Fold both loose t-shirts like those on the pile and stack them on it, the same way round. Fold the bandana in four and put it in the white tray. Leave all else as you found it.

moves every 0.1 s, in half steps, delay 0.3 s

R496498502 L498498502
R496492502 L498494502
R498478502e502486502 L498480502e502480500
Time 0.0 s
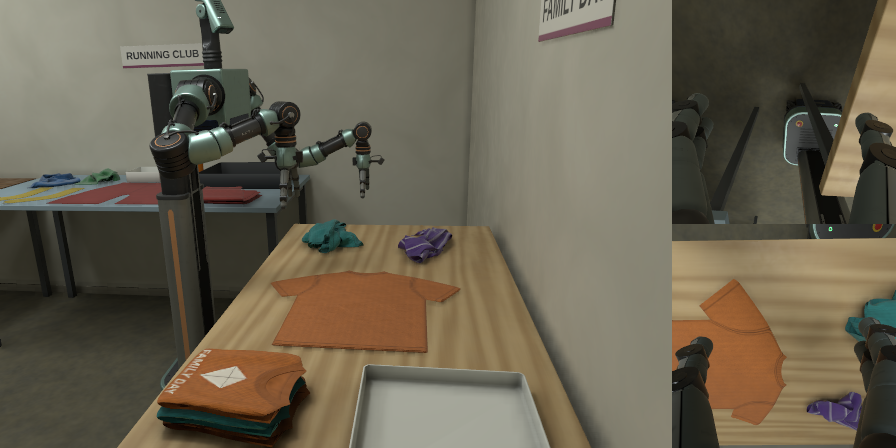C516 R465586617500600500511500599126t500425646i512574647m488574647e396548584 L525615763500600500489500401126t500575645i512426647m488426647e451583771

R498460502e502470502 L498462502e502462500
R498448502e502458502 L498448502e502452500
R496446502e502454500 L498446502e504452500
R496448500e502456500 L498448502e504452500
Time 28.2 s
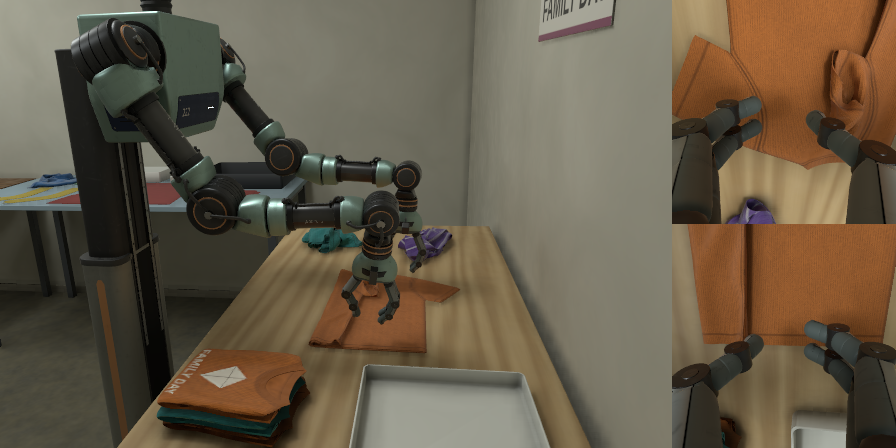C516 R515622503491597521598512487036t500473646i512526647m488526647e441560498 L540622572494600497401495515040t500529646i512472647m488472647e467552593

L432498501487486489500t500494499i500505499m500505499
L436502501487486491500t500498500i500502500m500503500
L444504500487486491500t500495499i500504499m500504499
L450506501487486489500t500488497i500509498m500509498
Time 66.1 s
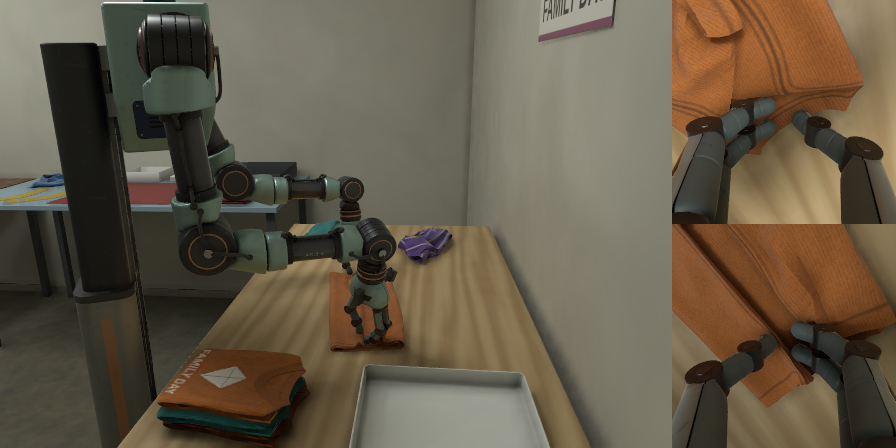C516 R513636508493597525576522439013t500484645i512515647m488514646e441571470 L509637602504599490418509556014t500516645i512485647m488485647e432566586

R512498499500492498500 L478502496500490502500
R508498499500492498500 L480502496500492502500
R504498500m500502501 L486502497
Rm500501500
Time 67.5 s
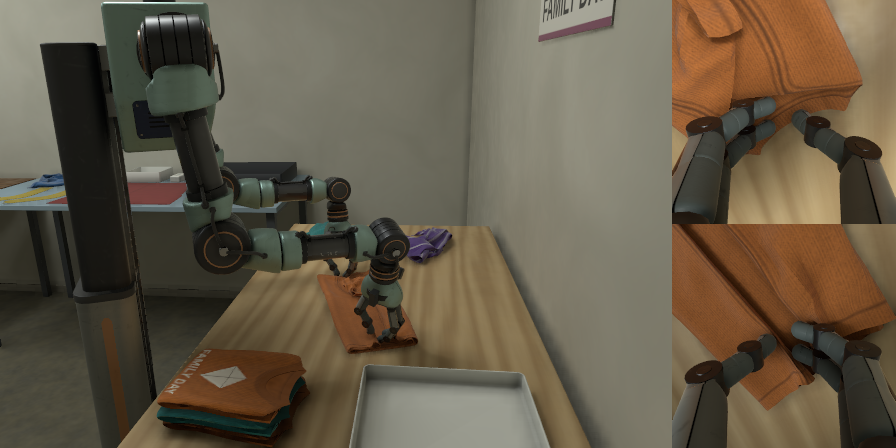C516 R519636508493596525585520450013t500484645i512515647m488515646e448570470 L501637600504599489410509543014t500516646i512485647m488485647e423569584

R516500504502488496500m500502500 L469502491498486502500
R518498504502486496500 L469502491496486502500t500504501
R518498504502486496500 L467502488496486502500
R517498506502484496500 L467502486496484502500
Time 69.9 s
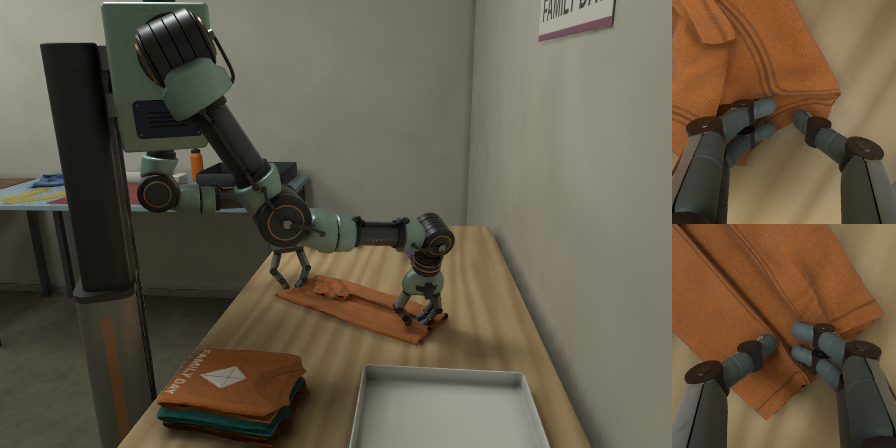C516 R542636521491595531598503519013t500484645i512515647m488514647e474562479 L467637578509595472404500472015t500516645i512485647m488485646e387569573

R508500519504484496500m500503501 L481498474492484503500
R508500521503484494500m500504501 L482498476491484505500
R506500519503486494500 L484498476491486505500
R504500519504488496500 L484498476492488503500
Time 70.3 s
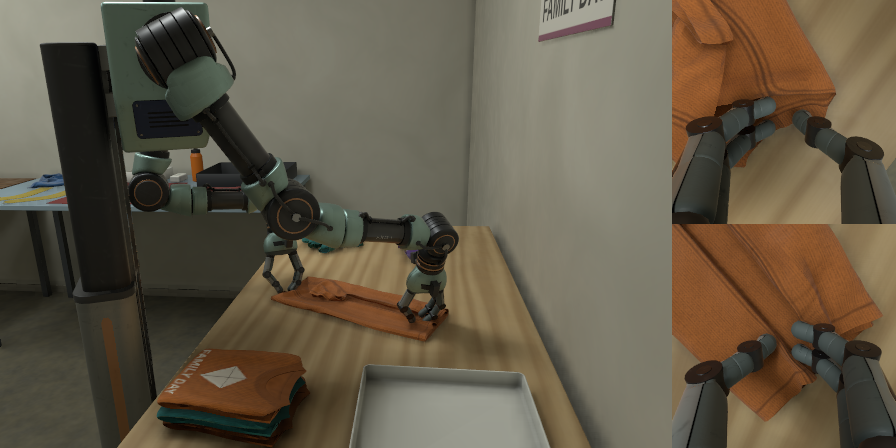C516 R544636525490594532595500531013t500484645i512515647m488515647e477559481 L463636573510594468408497461015t500516645i512485647m488485647e383567569

R504500517504488496500 L484498476492488503500
R504500517502488496500 L488498479494488503500
R504500515502488496500 L488500479494488503500m500501499
R502500514502488496500t500499501 L490500481494488501500
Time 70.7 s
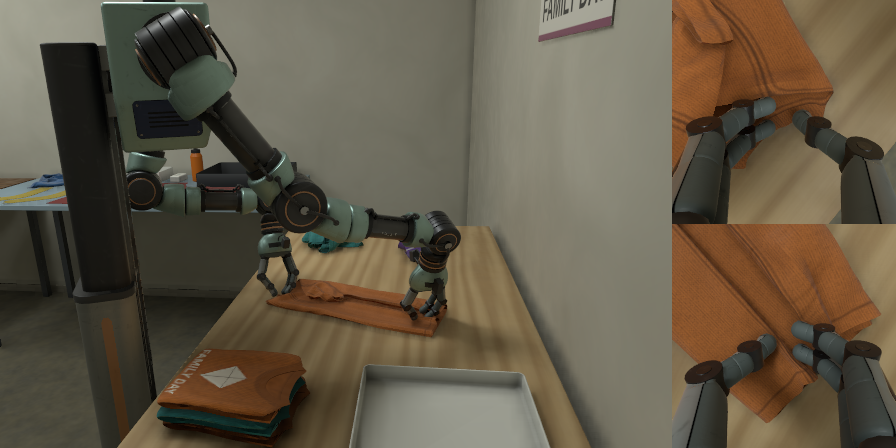C516 R546636529490594534592496539014t500484645i512515647m488515647e481557484 L460636568511593464412492453015t500516645i512485647m488485647e380566566

R500500514502490496500 L490498483494490501500
R500500514504492496500m500502501 L492498483494492503500
R501500512504492496500t500497501i500502500m500504501 L494496485494492503500t500501500i500499499m500498500
R500492502t500497500m500503500 L496490496i500499500
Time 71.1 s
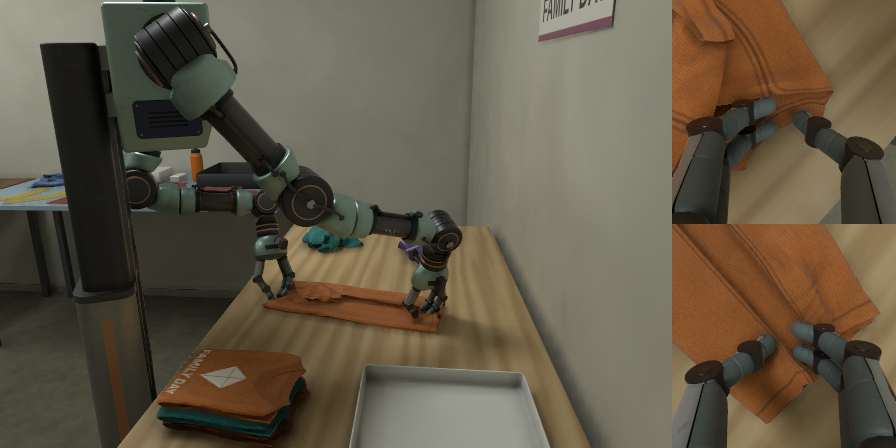C516 R547637533489593534588492547014t500484645i512515647m488516647e483554485 L458636563513591460417487445014t500516645i512485647m488486646e377564563

R496482496t500495500i500503500m500505500 L498480504t500503500i500497500m500496501
R495476489t500495500m500502500 L499476508
R495472489i500503500m500501500 L499474508t500503500i500496500m500496500
R497472490t500499500 L499474510
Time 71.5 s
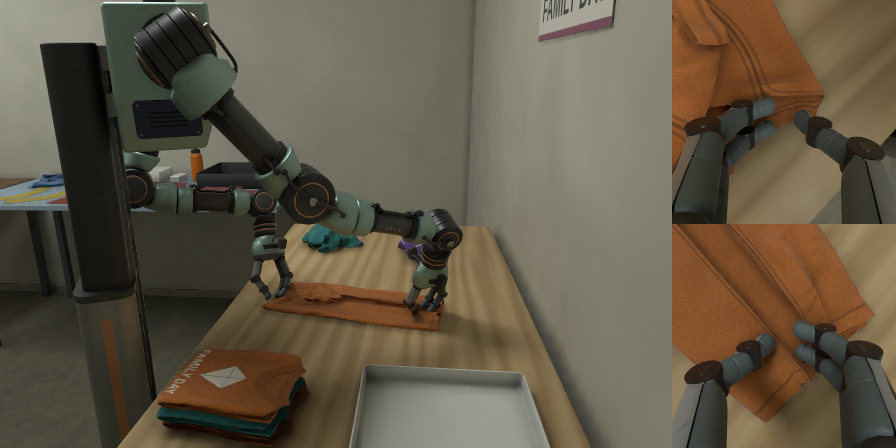C516 R547636534489593536585490551018t500482646i512516647m488518647e484553486 L457635562513590458420484442016t500517645i512484646m488484646e376564562

R497474490t500499500i500504500m500501500 L499474510t500503500i500497500m500497500
R497474490i500503500 L499476510
R497476490t500497500i500504500m500503500 L501476508t500503500i500497500m500497500
R497474490 L501476508
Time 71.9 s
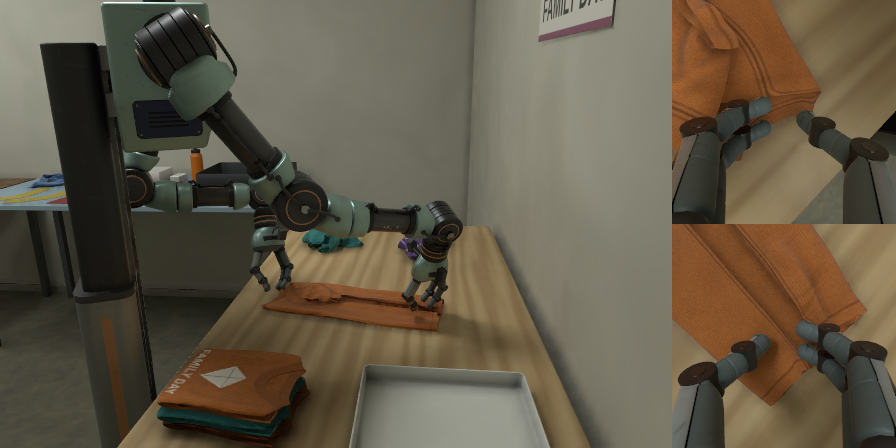C516 R547631532490593536585490551024t500479646i512519647m488520647e481556485 L457630563513590458420484442022t500520645i512481647m488481646e375564564

R497476490 L499476508t500502500
R497484494 L497484506
hold
hold
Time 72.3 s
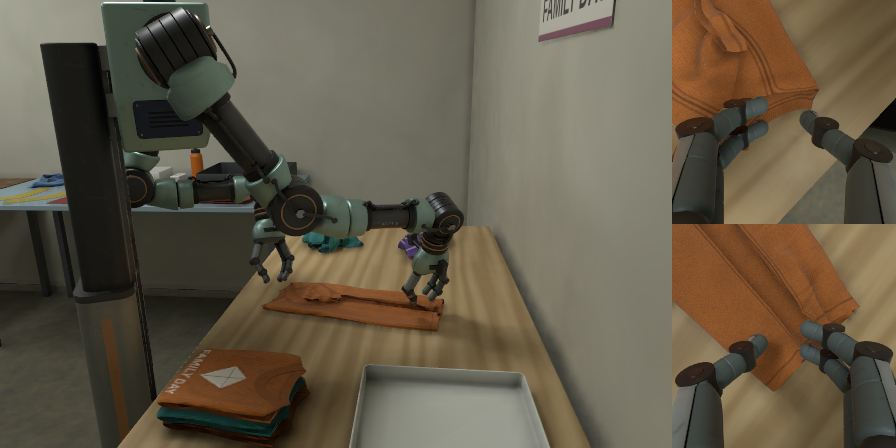C516 R547625530490593536585490551029t500476646i512523647m488522647e479558483 L458625565513590458420484442028t500523645i512478647m488478646e375564566

hold
B499502498
B495507494
B490514486
B484522479
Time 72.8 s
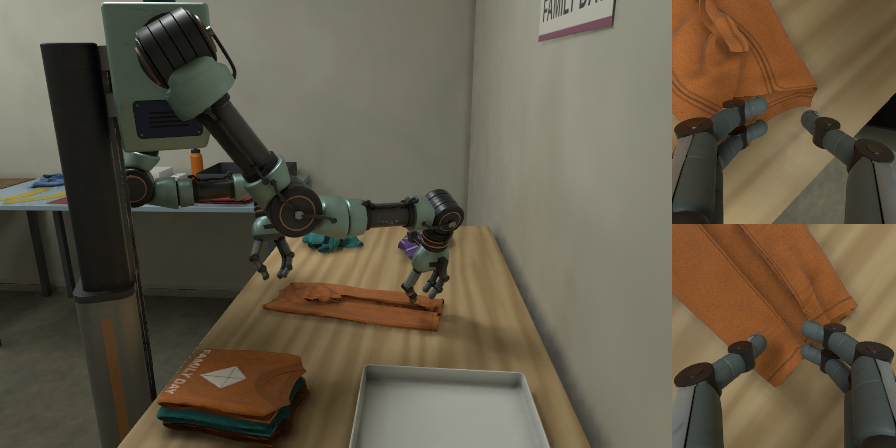C516 R547624530489593536585490551030t500476646i512523647m488523647e478558483 L458623566513590458420484442030t500524645i512477647m488477646e374564567

B479530472
B474537465
B470542459
B466548454
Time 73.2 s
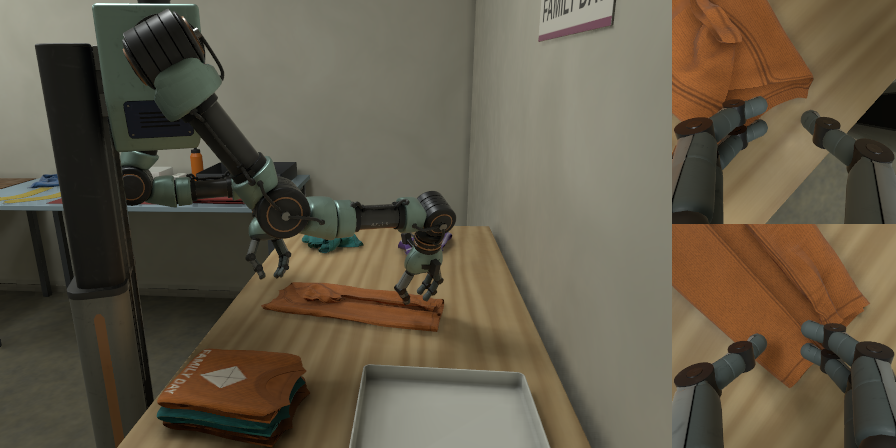C516 R541625528491593537588490547030t500476646i512523647m488523647e472558484 L454623568511590457417484446030t500524645i512477647m488477646e371564572

B464552451
B462556446
B461558444
B460559443
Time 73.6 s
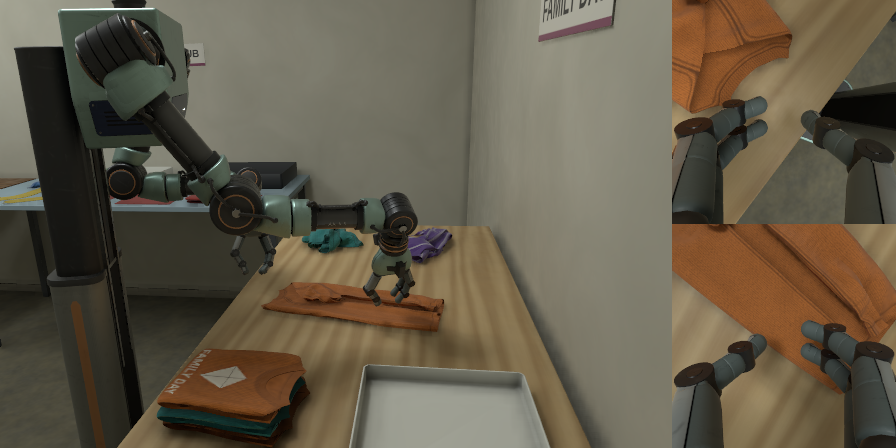C516 R526624526495593537592490538030t500476646i512523647m488523647e452558490 L444623575506590456412484455030t500524645i512477647m488477646e361564589

B460560442
B460560443
B461557446
B463554448
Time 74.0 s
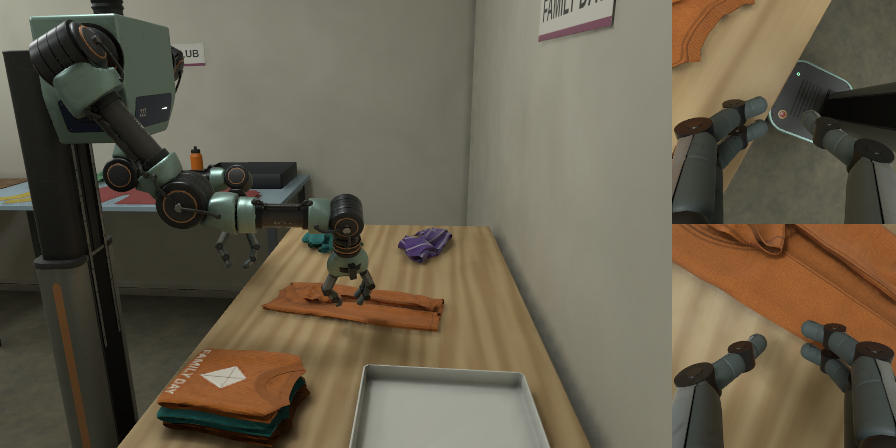C516 R502624526502593538597490520030t500476646i512523647m488523647e425558502 L429623589498590456405484471030t500524645i512477647m488477646e352564614

B465551451
B469546456
R500500498 B472540461
B476533467
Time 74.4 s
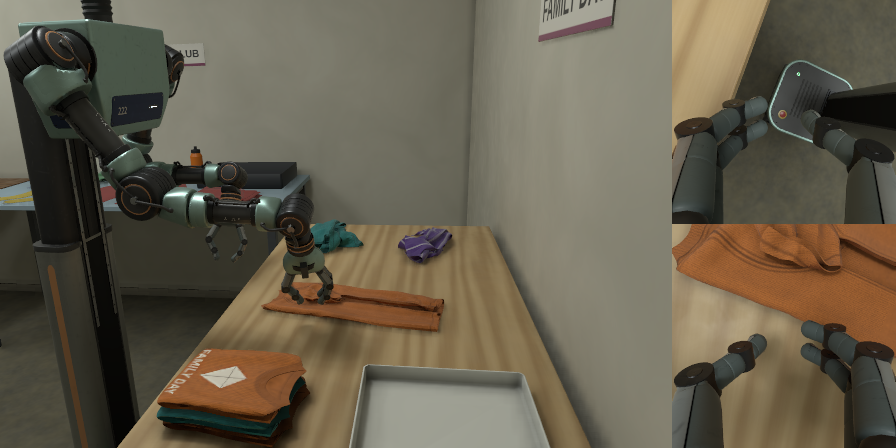C516 R480624530508593537599490505030t500476646i512523647m488523647e400558518 L418623603491590457402484487030t500524645i512477647m488477646e346564641

B479528472
B485521480
B491513488
B496505495
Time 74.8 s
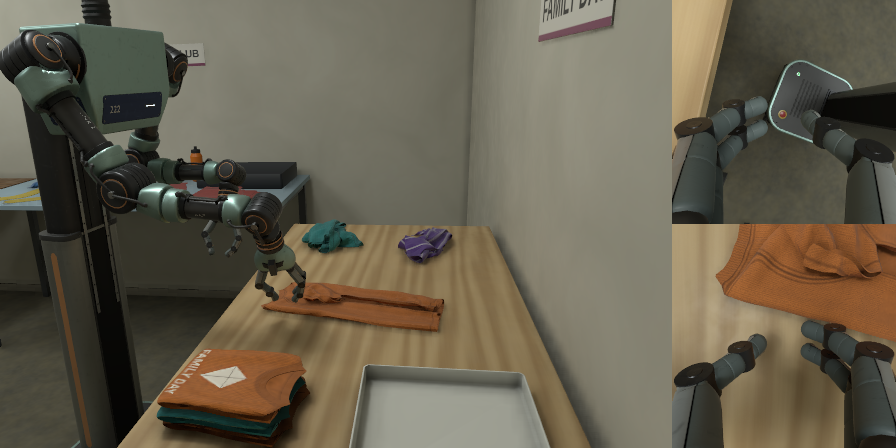C516 R466624534512593536599490494030t500476646i512523647m488523647e385558532 L413623614487590458401484497030t500524645i512477647m488477646e345564660

hold
hold
hold
hold
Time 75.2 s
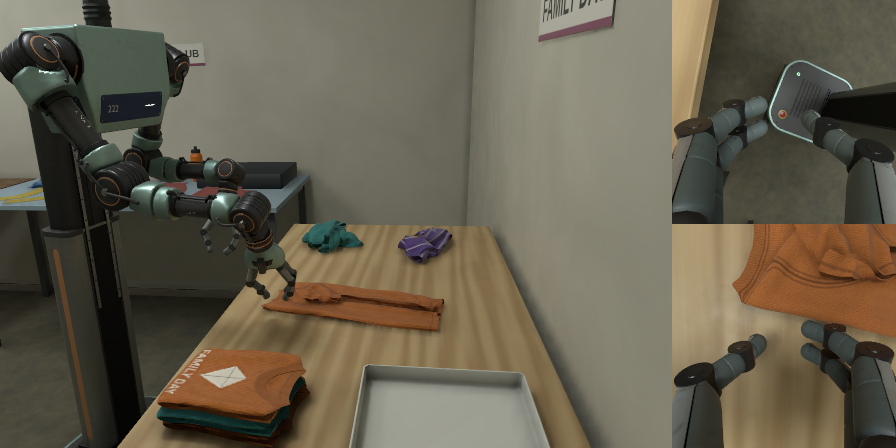C516 R462624536513593535599490491030t500476646i512523647m488523647e379558538 L411623618485590458401484501030t500524645i512477647m488477646e345564667

hold
hold
hold
hold
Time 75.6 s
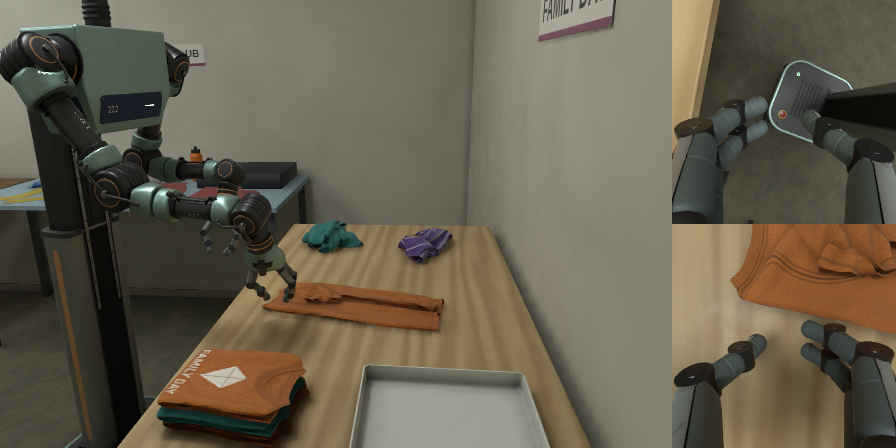C516 R462624535513593535599490491030t500476646i512523647m488523647e379558537 L411623617485590458401484501030t500524645i512477647m488477646e345564667

hold
hold
B496501500
B483502501
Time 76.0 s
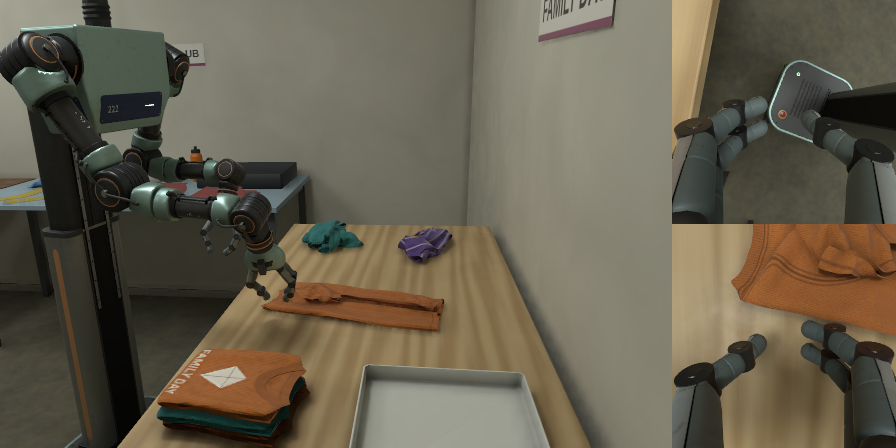C516 R462624535513593535599490491030t500476646i512523647m488523647e379558538 L411623617485590458401484501030t500524645i512477647m488477646e345564667

B468504502
B459505502
B461505501
B474503501
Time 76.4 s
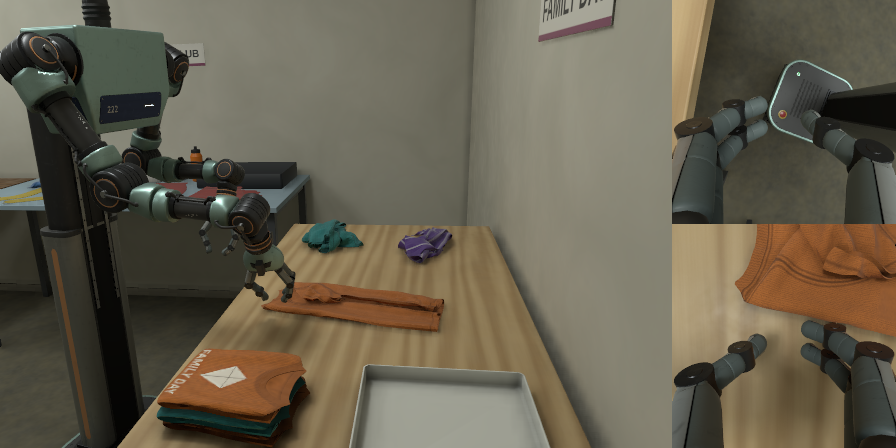C516 R460625537512593536599491491030t500476646i512523647m488523647e377558539 L409624618485590459401483500030t500524645i512477647m488477646e343564668

hold
hold
hold
hold
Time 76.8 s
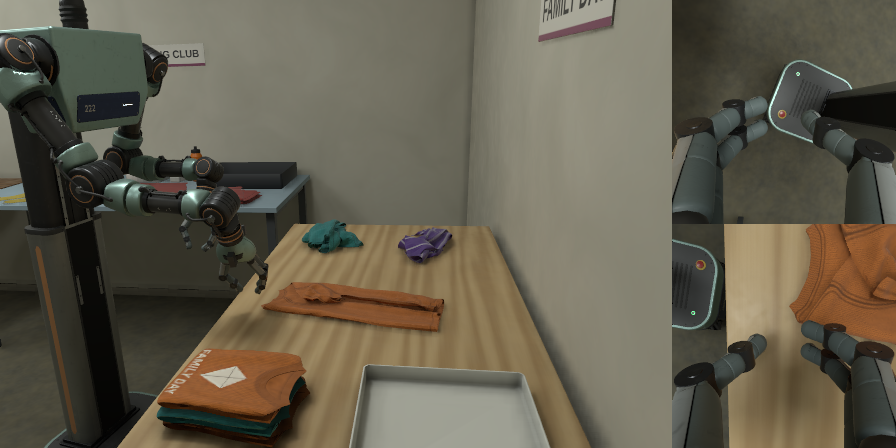C516 R444623545514593535599489492030t500476646i512523647m488523647e363559546 L392623627486590458401485500030t500524645i512477647m488477646e328564675

hold
hold
hold
hold
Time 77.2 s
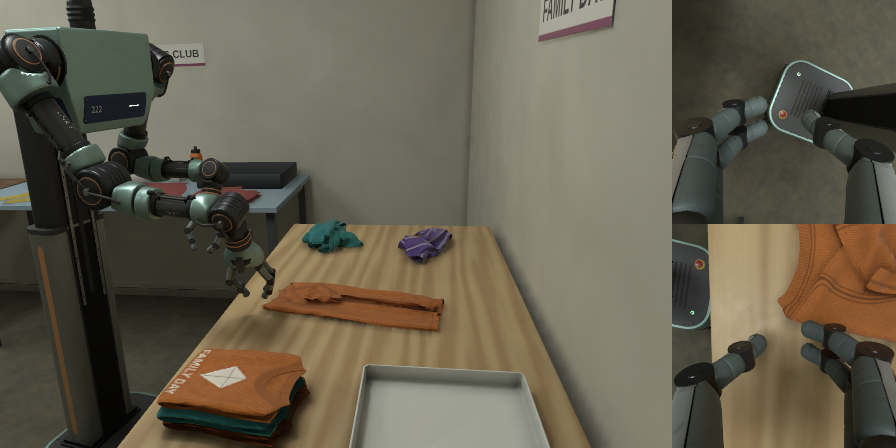C516 R449625543512593536599491491030t500476646i512523647m488523647e364558545 L397624624485590458401483500030t500524645i512477647m488477646e329564675

hold
hold
R500498502t500499500m500501500 L511504495500500498500t500501500i500499500m500499500
R500496504500502500500i500501500m500502500 L519508492t500502500i500498500m500498500
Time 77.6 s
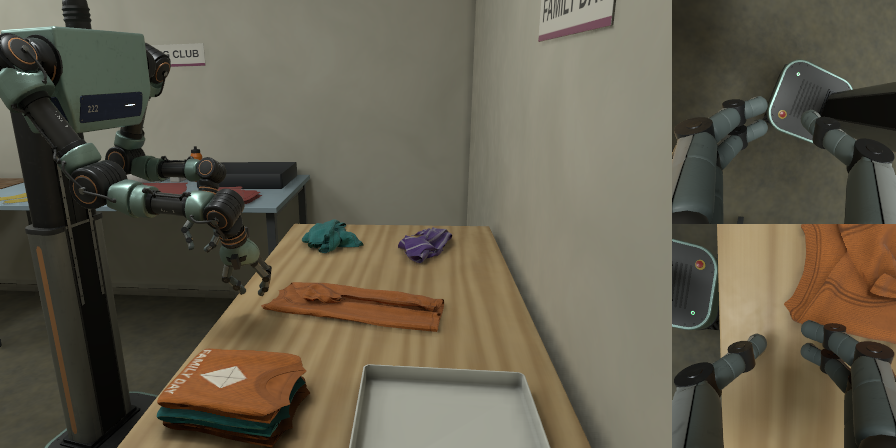C516 R447624544513593535599490491030t500476646i512523647m488523647e364558546 L395623625486590458401484500030t500524645i512477647m488477646e329564675

R501498506500504500500 L528512487500502496500
R504498504498504500500t500498500i500502500 L534514486500502496500t500502500i500498500m500498500
R504498504498504500500 L540514482500502496500
R506498505t500498500i500502500m500502500 L542512480500502496500t500502500i500498500m500498500
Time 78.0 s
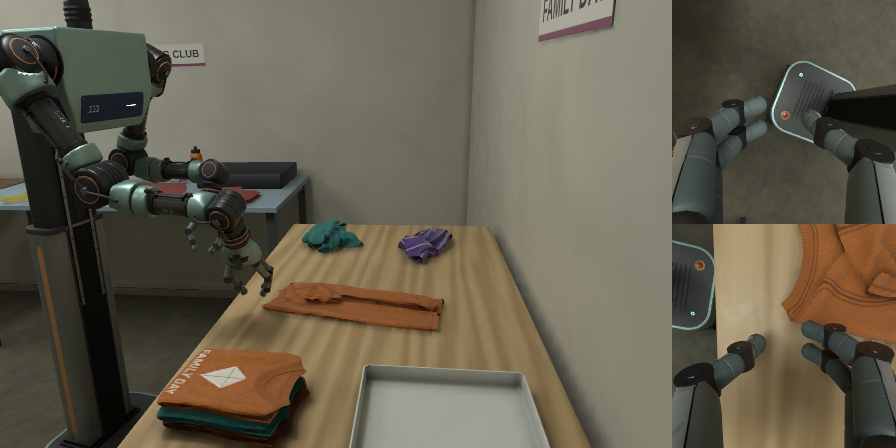C516 R447624544513593535599490491031t500475646i512523647m488524647e364558546 L398624624486590458401485500031t500525646i512477647m488477646e331565674

R505498507500504500500 L545512479501502494500t500501500
R505498507500506500500t500498500i500502500m500502500 L547514477501502494500t500502500i500498500m500498500
R503500506498506498500 L547512475501504494500
R505500507498504498500t500498500i500502500m500502500 L551510473501504494500t500502500i500498500m500498500
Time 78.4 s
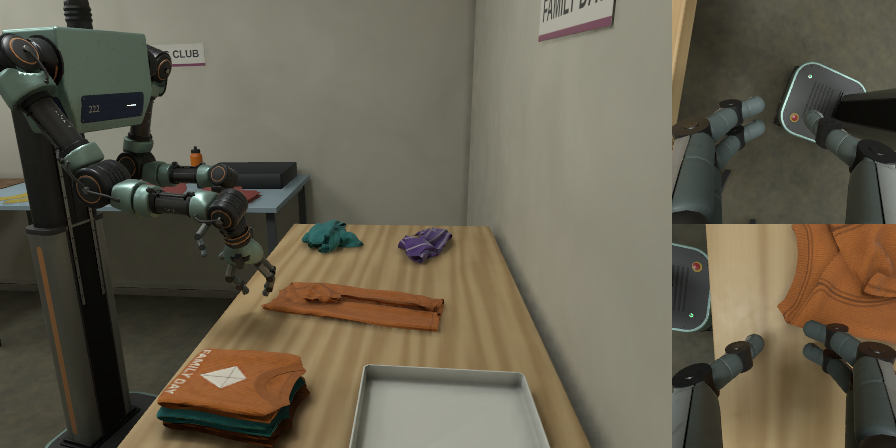C516 R449624545513593534599490488035t500473646i512525647m488525647e365558547 L407628620488590459401488502036t500527646i512474647m488475646e338568670

R505498507498504500500 L553510472501504494500
R508498505498506500500t500498500i500502500m500502500 L556510470501504494500t500502500i500498500m500498500
R508500505500506500500 L554508470501506494500t500501500
R507500507500504500500i500502499m500502499 L554506468501506492500t500502500i500498500m500498500
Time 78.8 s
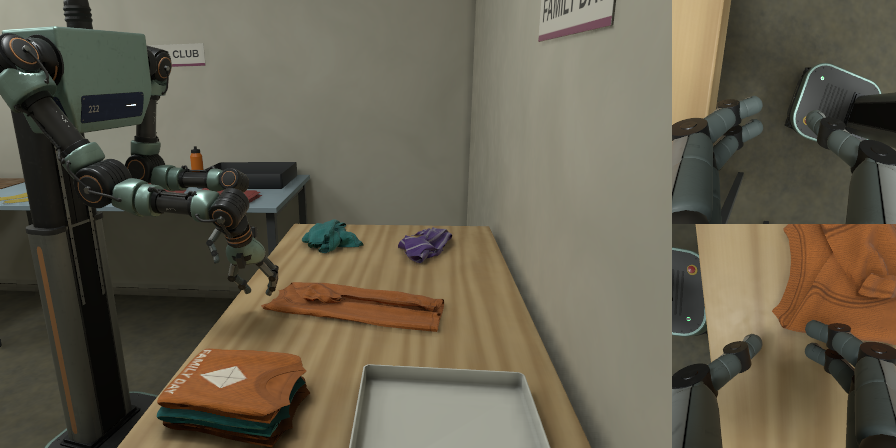C516 R450625546515593533598489485039t500471646i512527647m488527647e365558548 L418631615491591460400492504039t500529646i512472647m488473647e347570664

R507498509500504500500 L556504466499506492500t500501500
R505498509498506500500t500498500i500502500m500502500 L556502464501506494500t500502500i500498500m500498500
R505500507498506498500m500502500 L556500466501506494500
R507500507498506498500i500502500m500502500 L556498464501508492500t500502500i500498500m500498500
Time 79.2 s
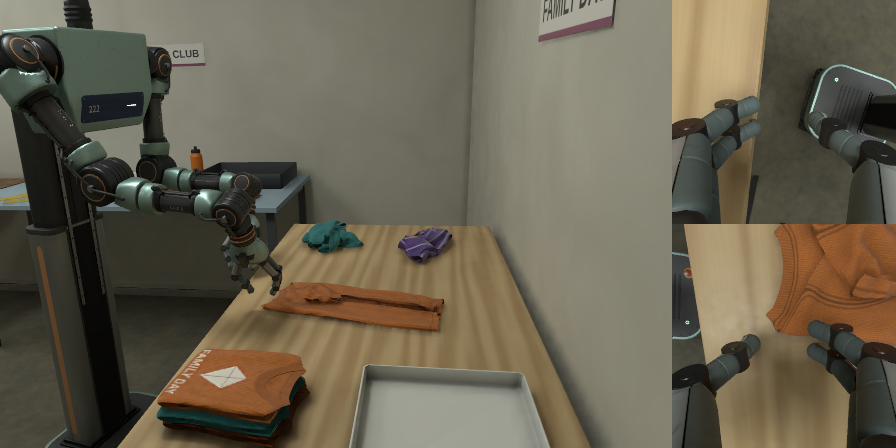C516 R452625547516593532598489481042t500470646i512529647m488529647e366557549 L430633608493591460400496508043t500531646i512471647m488471647e358571658

R507500507498506500500t500499500 L552496465501508492500
R507500509t500498500i500502500m500502500 L550494463501508492500t500502500i500498500m500498500
R505502509500504500500 L548494465501508492500
R505500507500506498500t500498500i500502500m500502500 L546494467501508492500t500502500i500498500m500498500
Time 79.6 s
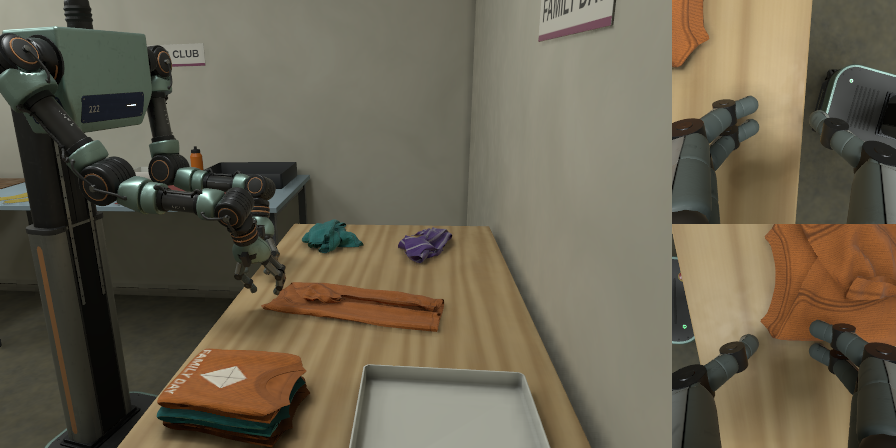C516 R454625549518594530597488477046t500468646i512531647m488531647e367557550 L441633602494592461401499513046t500532646i512469647m488469647e370569652

R505500507498506498500 L546490467503508492500
R505500507498504500500t500498500i500502500m500502500 L542490468503508494500t500502500i500498500m500498500
R505502509500504500500 L540488468501508494500
R505502507500504498500t500498500i500502500m500502500 L535490472501508494500t500502500i500498500m500498500
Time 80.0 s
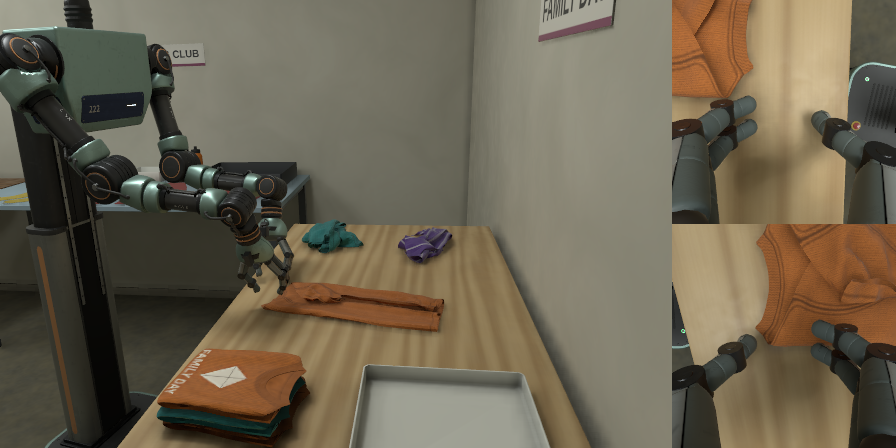C516 R456626550520594529596488473049t500466646i512533647m488533647e368556551 L453633593497592462402505519049t500534646i512467647m488467647e380566646

R503502506500504498500 L533488473503508492500
R503500506498504500500t500498500i500502500m500502500 L531486475503508492500t500502500i500498500m500498500
R503500506498504500500 L527486477503506494500
R503500506t500498500i500502500m500502500 L524486478500506496500t500502500i500498500m500498500
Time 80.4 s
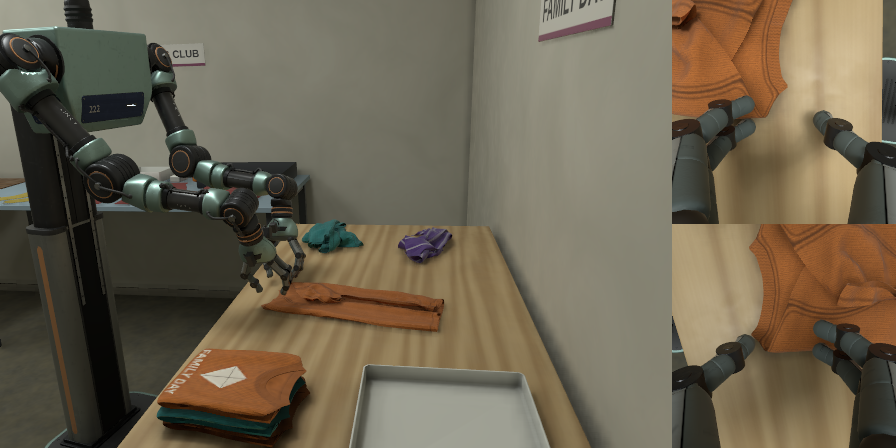C516 R457627551521594528595487471053t500465646i512534646m488534647e368556552 L461631587499593463404509526053t500536645i512466647m488466646e390561641

R502500504500502500500 L520488480500506496500
R502498504500502500500 L516488486500506496500
L509490491
hold
